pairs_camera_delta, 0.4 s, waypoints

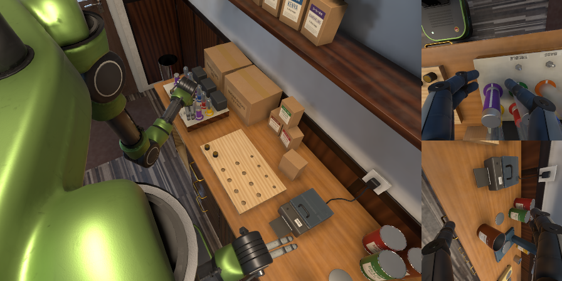R 192 353 715, 65 23 72, 67 -62 -41, 126, tips 0 -75 146, 12 74 147, -12 74 147. L -113 -142 1208, 3 63 77, -25 -74 62, 44, tips 0 31 145, 12 -30 146, -12 -30 147. Base. Camera 996, -2 -59 -81

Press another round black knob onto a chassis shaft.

R: position x=+0 y=+0 z=+0 rotation rx=+0.1 ry=+0.0 rz=+0.0 index index_x=+0 index_y=+0 index_z=+0 middle middle_x=+0 middle_y=+0 middle_z=+0 | L: position x=+82 y=+129 z=-72 rotation rx=-0.6 ry=-0.9 rz=-1.5 grip=+1 thumb thumb_x=+0 thumb_y=+0 thumb_z=+0 index index_x=+0 index_y=+0 index_z=+1 middle middle_x=+0 middle_y=+0 middle_z=+0 | base forward=+0 left=+0 turn_left=+0.0
